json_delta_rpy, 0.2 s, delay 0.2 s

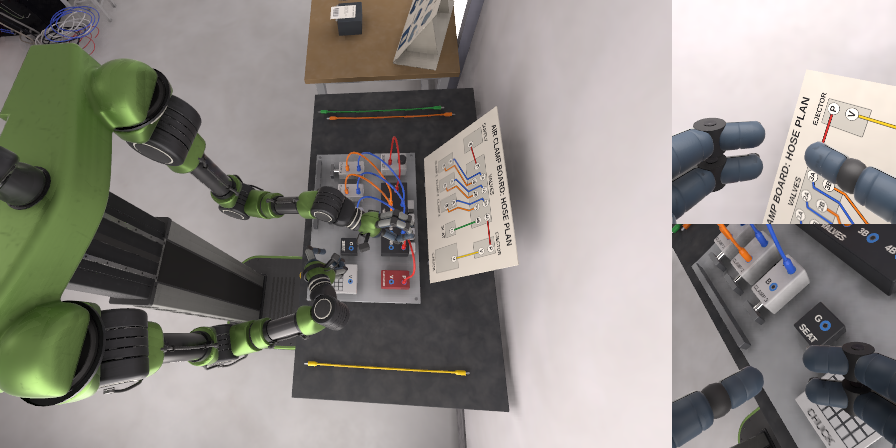R 393 61 1017, 11 67 -73, 81 -49 -32, 24, tips 0 -21 129, 12 20 130, -12 20 130. L 630 87 1170, 96 -22 16, 12 -18 -98, 24, tips 0 22 130, 12 -20 131, -12 -20 131. Base. Camera 538 -190 2014, -12 33 -94, 99 5 -11

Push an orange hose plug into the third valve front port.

{"left": {"position": {"x": 0.2, "y": 0.1, "z": -0.1}, "grip": 0.20}, "base": {"forward": -5.1, "left": 49.3, "turn_left": 0.0}}
